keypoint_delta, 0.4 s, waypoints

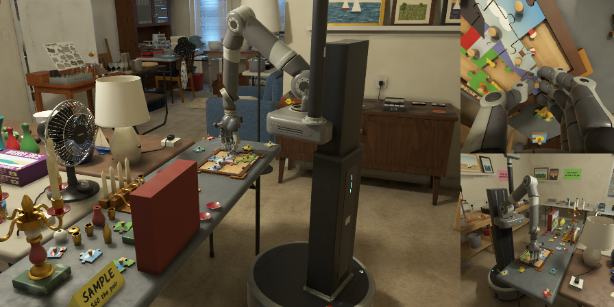R -3 674 1972, 2 100 6, -49 -4 87, 7, tips 0 -17 176, 30 13 177, 0 14 179, -30 11 177. Base. Camera 722, -1 34 94, 100 2 0

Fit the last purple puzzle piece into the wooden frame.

R499508499497499506504499493t500503498i500500500m500496498r500500500 B500500500
